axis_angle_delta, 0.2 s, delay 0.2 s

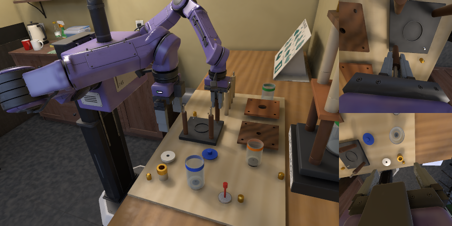R 447 -268 263, 0 0 -100, 0 -100 0, 94. L 510 57 130, 0 0 -100, -99 11 0, 19. Base. Camera 696 -769 627, -38 76 -53, 92 39 -10

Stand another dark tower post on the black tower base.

right position: 0.0 0.0 0.0
left position: 0.0 0.0 -1.2; gripper: 0.0
